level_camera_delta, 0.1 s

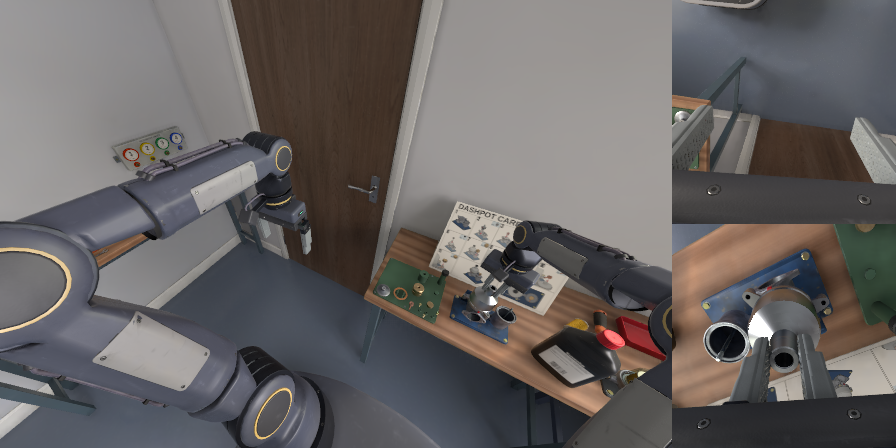R 457 589 351, 0 100 0, -63 0 78, 21. L -124 403 377, 0 100 0, -90 0 44, 110. Base. Camera 741, 0 68 73, 100 0 0

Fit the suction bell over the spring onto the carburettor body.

R500500500500500500516 L500500500500500500500
